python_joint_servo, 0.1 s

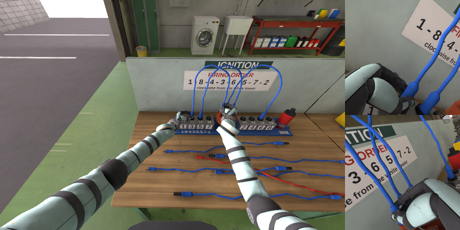R joints 29 10 -1 82 -32 -45 145, 676 -286 146, 94 26 -24, 28 -96 5, 7, tips 13 30 104, 19 50 106, 3 49 105. L joints 54 1 -37 40 6 4 105, 654 -108 92, 25 -95 -21, -97 -25 -1, 11, tips 14 -28 104, 18 -52 106, 6 -52 105. Torso joints 260. Base. Head 0 38. Camera 136 -1 610, 71 0 -70, 0 -100 0
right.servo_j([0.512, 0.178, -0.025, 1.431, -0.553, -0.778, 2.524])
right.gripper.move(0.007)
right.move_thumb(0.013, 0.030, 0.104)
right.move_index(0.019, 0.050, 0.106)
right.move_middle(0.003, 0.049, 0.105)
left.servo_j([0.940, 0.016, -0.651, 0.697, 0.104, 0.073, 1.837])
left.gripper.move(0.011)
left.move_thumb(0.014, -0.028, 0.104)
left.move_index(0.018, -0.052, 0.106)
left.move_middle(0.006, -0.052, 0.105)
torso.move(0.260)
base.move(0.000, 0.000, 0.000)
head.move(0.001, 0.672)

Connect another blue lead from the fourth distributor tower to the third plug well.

right.servo_j([0.515, 0.178, -0.024, 1.420, -0.565, -0.769, 2.532])
right.gripper.move(0.000)
right.move_thumb(0.015, 0.042, 0.098)
right.move_index(0.018, 0.040, 0.102)
right.move_middle(0.004, 0.044, 0.103)
left.servo_j([0.940, 0.016, -0.651, 0.694, 0.103, 0.078, 1.836])
left.gripper.move(0.000)
left.move_thumb(0.016, -0.040, 0.098)
left.move_index(0.017, -0.043, 0.102)
left.move_middle(0.005, -0.047, 0.103)
